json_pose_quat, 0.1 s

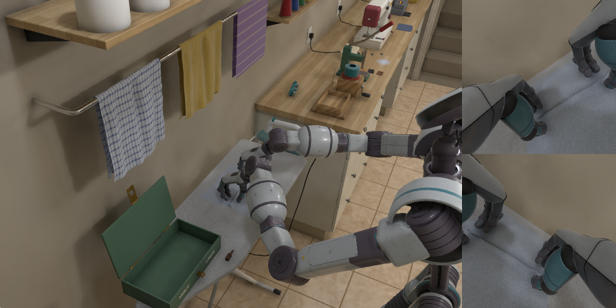R 784 -267 904, 0 0 -100, 100 3 0, 30, tips 21 33 153, 29 83 155, 6 83 155. L 775 -93 902, 0 0 -100, -100 -1 0, 31, tips 21 -32 153, 30 -83 155, 6 -84 154. Base. Camera 93 1224 2210, 38 -72 -59, -88 -48 2
{"right": {"position": [0.784, -0.267, 0.904], "rotation": [0.002, 0.697, 0.717, 0.000], "gripper": 0.030, "thumb": [0.021, 0.033, 0.153], "index": [0.029, 0.083, 0.155], "middle": [0.006, 0.083, 0.155]}, "left": {"position": [0.775, -0.093, 0.902], "rotation": [0.001, 0.712, -0.702, 0.000], "gripper": 0.031, "thumb": [0.021, -0.032, 0.153], "index": [0.030, -0.083, 0.155], "middle": [0.006, -0.084, 0.154]}, "base": [0.000, 0.000, 0.000]}

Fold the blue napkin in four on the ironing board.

{"right": {"position": [0.784, -0.267, 0.901], "rotation": [0.003, 0.697, 0.717, -0.001]}, "left": {"position": [0.775, -0.093, 0.900], "rotation": [0.000, 0.713, -0.702, -0.001], "middle": [0.006, -0.083, 0.154]}}
